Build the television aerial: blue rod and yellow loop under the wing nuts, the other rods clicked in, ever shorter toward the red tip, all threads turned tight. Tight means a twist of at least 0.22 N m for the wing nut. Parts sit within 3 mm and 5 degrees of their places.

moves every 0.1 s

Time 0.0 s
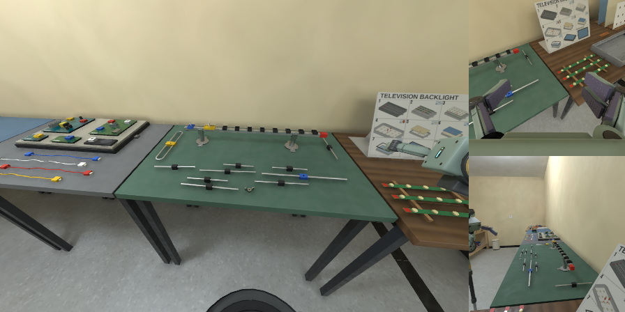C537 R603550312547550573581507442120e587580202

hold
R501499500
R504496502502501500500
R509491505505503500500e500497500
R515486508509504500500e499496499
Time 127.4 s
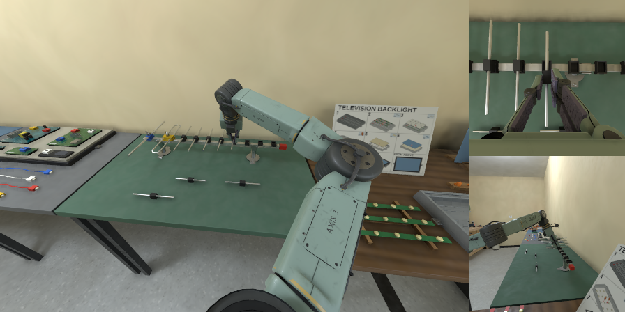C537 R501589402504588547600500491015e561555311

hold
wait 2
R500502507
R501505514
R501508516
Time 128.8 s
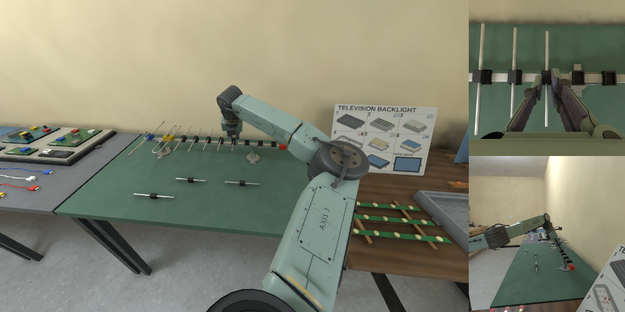C537 R501595409504588547600500491015e558558315

R500514503498500500500
R500516504
hold
R500517504
R500516503
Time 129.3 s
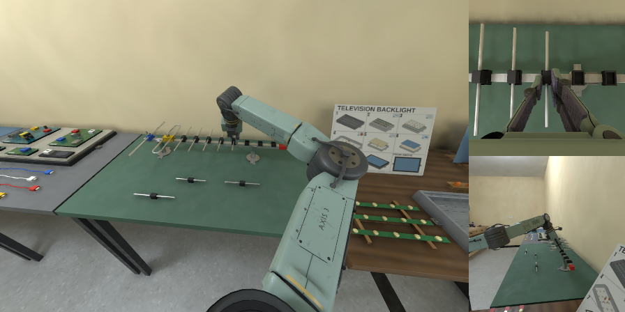C537 R501595409505588547600500491015e558559316

R500511502
R500506501499500500500
R500501500
R499498500
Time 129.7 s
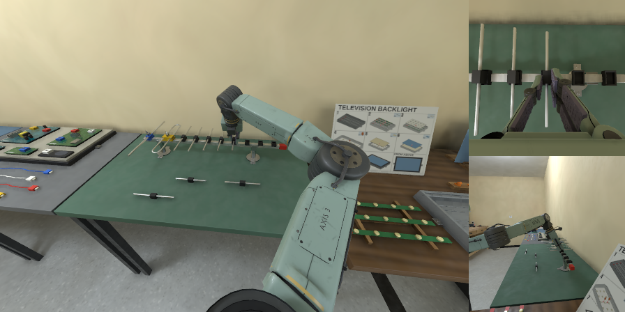C537 R501595408505588547600500490015e559558314

R499497500500500500500
hold
hold
R499497500500500500510
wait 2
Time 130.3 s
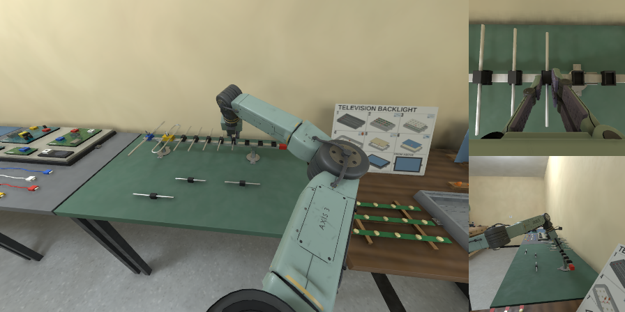C537 R501594409505588547600500490020e558557314

R501500499
hold
hold
R497494498500499500513
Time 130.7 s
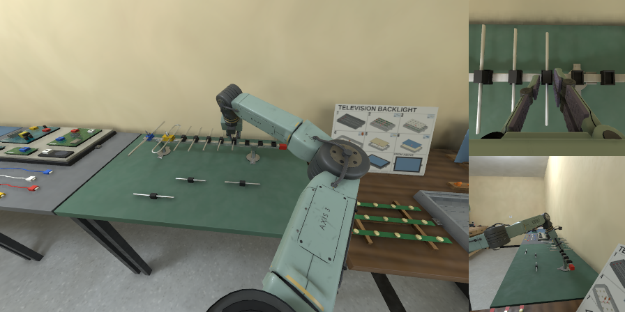C537 R501594408505588547600500490025e558557314

R493483495500498500500
R486479488500494500500e499495499
R477485480500488500500
R471492476500484500500
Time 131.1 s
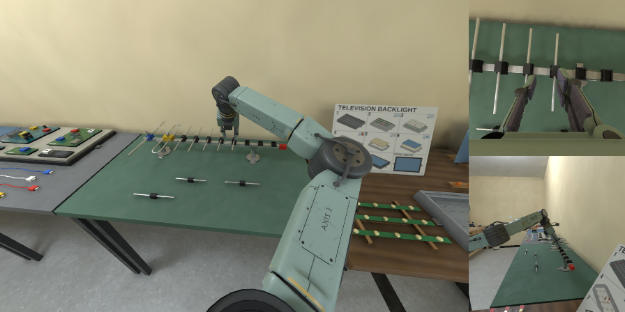C537 R495587403500588547600500500038e558555314

R470496475500482500500
R470498475499481500500
R471499475499482500500
R470501475499482501500
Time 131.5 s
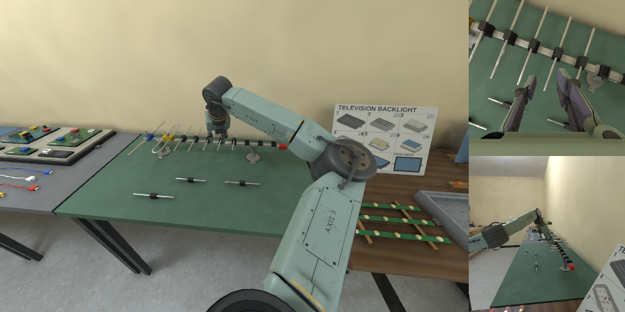C537 R484586393489588546597499524038e560556313

R470502475500482501500
R470502475500481500500
R470502475500481500500
R470503475499481500500
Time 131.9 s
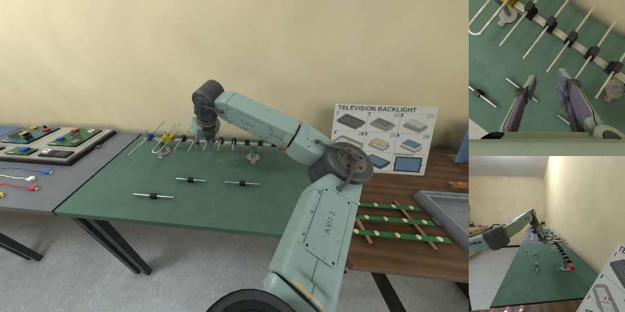C537 R471586382477588541587499550038e559559314

R471505476499482500500
R471505475499482500500
R471505475500482500500
R471506474500482501500
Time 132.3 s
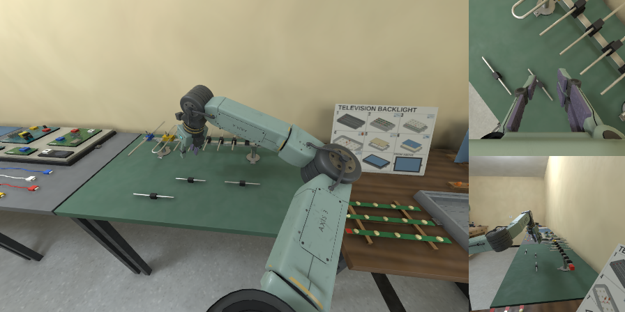C537 R456589370466588532567499574038e556562317

R471507475499482501500
R471508475499482500500
R471509475500481500500
R473510476500482500500e485513511
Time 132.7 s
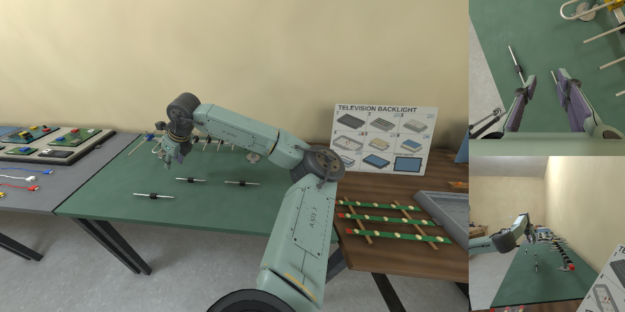C537 R444592359458588521544500590038e552565321

R473511476500482500500
R473514476500482500500
R473517476499481500500
R478522481499485500500
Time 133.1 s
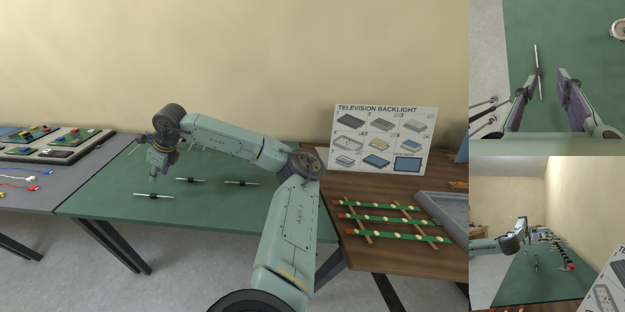C537 R432598348455589508518500598038e544571326

R485527488500491500500
R492523493500496500500
R497510497
hold
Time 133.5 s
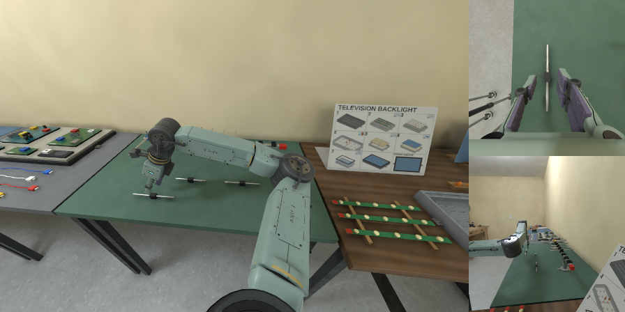C537 R427607345454589504509500600038e542576327

hold
hold
hold
R499513501500500500489
R498526501
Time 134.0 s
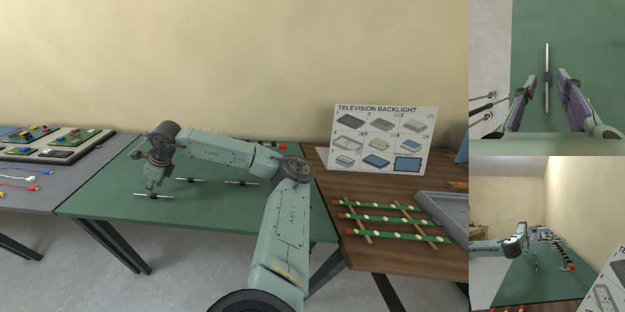C537 R427610345454589504509500600035e542577327

R498529501
R499522500
R500512500
hold
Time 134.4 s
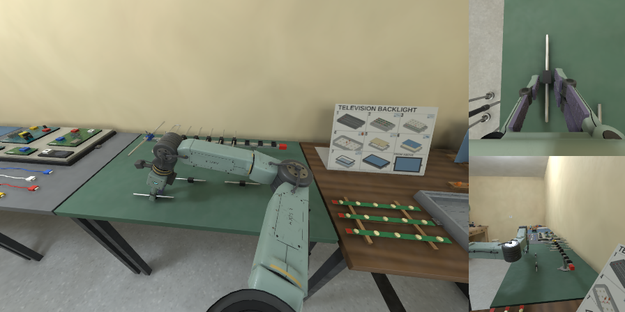C537 R427618345454589504509500600027e542581327

R500500500
hold
hold
R500500500500500500473
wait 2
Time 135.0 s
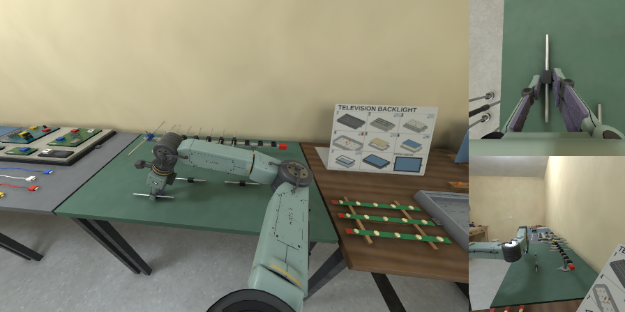C537 R427618345454589504509500600022e542581327

hold
hold
hold
hold
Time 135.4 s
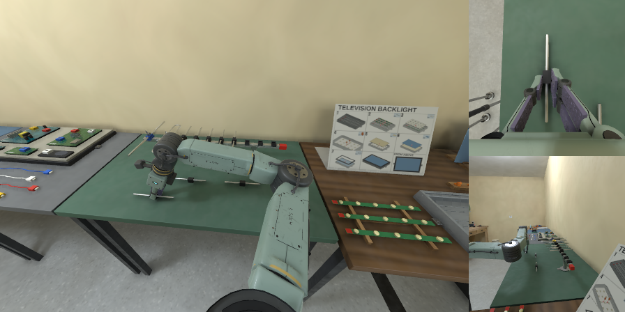C537 R427618345454589504509500600015e542581327

hold
R501492501
R502479502500501500500
R509469505500506500500
